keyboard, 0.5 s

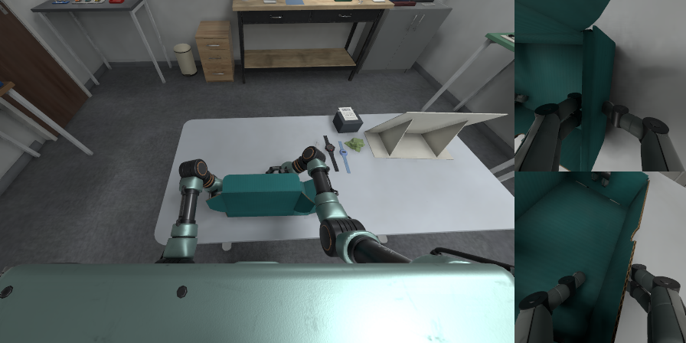R 69 714 401, -65 75 -5, -40 -29 87, 43, tips 0 -29 145, 12 31 147, -12 31 147. L -130 706 322, 37 93 0, -93 37 -5, 5, tips 0 9 139, 12 -13 143, -12 -13 144. Base. Head 0 57. Camera 741, 0 84 54, 100 0 0

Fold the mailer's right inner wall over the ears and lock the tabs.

R> z14 index 0 -1 -1 L> r1 i1 l5 x5
